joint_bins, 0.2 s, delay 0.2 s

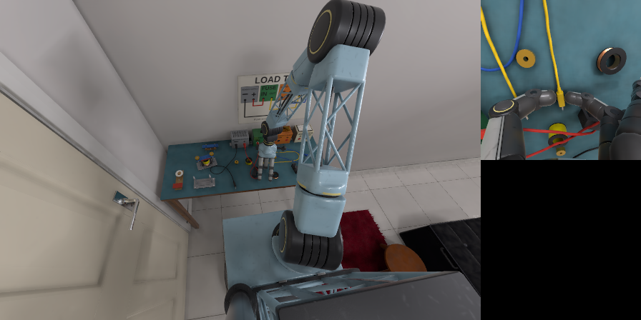R joints 17 42 14 125 -21 22 -153, 540 -36 806, -11 4 -99, -97 23 12, 14, tips 0 -20 158, 30 125 156, 0 17 160, -30 125 157. Torso joints 522. Camera 12 195 1666, 55 -9 -83, -15 -99 0

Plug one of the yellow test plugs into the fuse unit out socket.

128 128 128 128 128 128 128 0 128 129 128 128 128 128 128 127 128 128 128 128 128
